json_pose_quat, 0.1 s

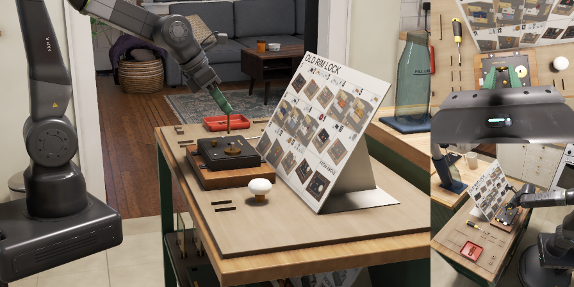R 433 -196 171, 49 -24 -84, -42 -91 1, 26. Base. Camera -429 -1302 542, 57 76 -31, 80 -61 -2
{"arm": {"position": [0.433, -0.196, 0.171], "rotation": [0.066, 0.938, -0.203, 0.274], "gripper": 0.026}, "base": [0.000, 0.000, 0.000]}

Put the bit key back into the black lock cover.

{"arm": {"position": [0.438, -0.185, 0.158], "rotation": [0.062, 0.938, -0.200, 0.275], "gripper": 0.000}}
